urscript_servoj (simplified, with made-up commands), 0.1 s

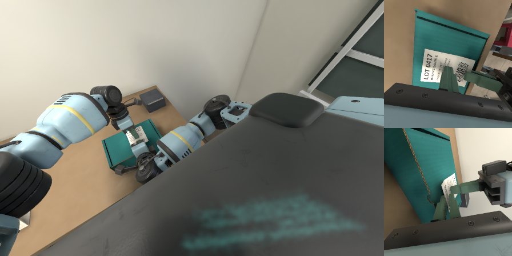R joints 79 15 -104 109 -6 -98 15, 482 -23 99, 91 -5 -42, 42 -2 91, 8. L joints 96 -5 -92 44 94 -87 -44, 537 -25 97, -21 -6 -98, -98 3 21, 0. Torso joints 475. Base. Camera 124 -43 587, 48 -35 -80, -59 -81 0
right: servoj([1.3800, 0.2677, -1.8222, 1.9058, -0.1082, -1.7093, 0.2589])
right: rq_move(236)
left: servoj([1.6710, -0.0787, -1.6011, 0.7612, 1.6441, -1.5152, -0.7602])
left: rq_move(255)
set_torso([0.475])
set_base([0.000, 0.000, 0.0000])

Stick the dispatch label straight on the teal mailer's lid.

right: servoj([1.3969, 0.2650, -1.8333, 1.9232, -0.0978, -1.7270, 0.2691])
right: rq_move(234)
left: servoj([1.6697, -0.0755, -1.6026, 0.7640, 1.6404, -1.5077, -0.7603])
left: rq_move(254)
set_torso([0.474])
set_base([0.000, 0.000, -0.0003])
